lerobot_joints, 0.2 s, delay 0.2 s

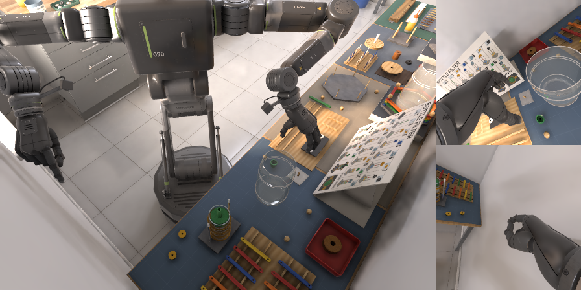R joints 125 80 -122 126 -114 50 -137, 438 -302 312, 17 4 -98, 96 21 18, 0, tips 32 78 95, 29 110 122, 6 40 64, -10 37 59, -22 37 54. L joints 97 84 -113 135 42 -84 103, 343 389 193, 0 -1 -100, -70 -71 0, 83, tips 15 2 124, 21 -96 125, 4 -96 125, -13 -96 122, -27 -95 107. Torso joints 377. Base. Camera 865 92 893, -61 4 -79, 9 100 -2
{"right_j1.pos": 125.1, "right_j2.pos": 80.1, "right_j3.pos": -122.2, "right_j4.pos": 126.0, "right_j5.pos": -114.1, "right_j6.pos": 50.2, "right_j7.pos": -136.7, "right_grip.pos": 0, "right_thumb_x.pos": 32.5, "right_thumb_y.pos": 78.1, "right_thumb_z.pos": 94.6, "right_index_x.pos": 28.6, "right_index_y.pos": 109.9, "right_index_z.pos": 121.5, "right_middle_x.pos": 5.5, "right_middle_y.pos": 40.1, "right_middle_z.pos": 64.2, "right_ring_x.pos": -10.0, "right_ring_y.pos": 37.5, "right_ring_z.pos": 59.0, "right_little_x.pos": -22.1, "right_little_y.pos": 37.4, "right_little_z.pos": 54.4, "left_j1.pos": 96.7, "left_j2.pos": 84.1, "left_j3.pos": -113.4, "left_j4.pos": 135.2, "left_j5.pos": 41.7, "left_j6.pos": -84.5, "left_j7.pos": 103.5, "left_grip.pos": 86, "left_thumb_x.pos": 14.6, "left_thumb_y.pos": 2.3, "left_thumb_z.pos": 124.4, "left_index_x.pos": 21.3, "left_index_y.pos": -95.6, "left_index_z.pos": 125.3, "left_middle_x.pos": 4.0, "left_middle_y.pos": -95.7, "left_middle_z.pos": 125.1, "left_ring_x.pos": -12.6, "left_ring_y.pos": -96.0, "left_ring_z.pos": 122.0, "left_little_x.pos": -27.1, "left_little_y.pos": -94.6, "left_little_z.pos": 107.1, "t1.pos": 377.0, "forward.pos": 0.0, "left.pos": 0.0, "turn_left.pos": 0.0}

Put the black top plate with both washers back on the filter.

{"right_j1.pos": 125.1, "right_j2.pos": 80.1, "right_j3.pos": -122.2, "right_j4.pos": 126.0, "right_j5.pos": -114.1, "right_j6.pos": 50.3, "right_j7.pos": -136.7, "right_grip.pos": 0, "right_thumb_x.pos": 32.4, "right_thumb_y.pos": 78.3, "right_thumb_z.pos": 94.4, "right_index_x.pos": 28.6, "right_index_y.pos": 110.0, "right_index_z.pos": 121.4, "right_middle_x.pos": 5.5, "right_middle_y.pos": 39.9, "right_middle_z.pos": 65.0, "right_ring_x.pos": -10.0, "right_ring_y.pos": 37.7, "right_ring_z.pos": 59.1, "right_little_x.pos": -21.7, "right_little_y.pos": 37.5, "right_little_z.pos": 55.2, "left_j1.pos": 87.9, "left_j2.pos": 98.6, "left_j3.pos": -119.3, "left_j4.pos": 132.1, "left_j5.pos": 27.8, "left_j6.pos": -67.2, "left_j7.pos": 99.0, "left_grip.pos": 86, "left_thumb_x.pos": 14.7, "left_thumb_y.pos": 2.2, "left_thumb_z.pos": 124.4, "left_index_x.pos": 21.3, "left_index_y.pos": -95.8, "left_index_z.pos": 125.2, "left_middle_x.pos": 4.0, "left_middle_y.pos": -95.8, "left_middle_z.pos": 125.1, "left_ring_x.pos": -12.5, "left_ring_y.pos": -96.2, "left_ring_z.pos": 122.0, "left_little_x.pos": -27.8, "left_little_y.pos": -97.3, "left_little_z.pos": 105.7, "t1.pos": 377.0, "forward.pos": -0.1, "left.pos": 0.0, "turn_left.pos": 0.0}
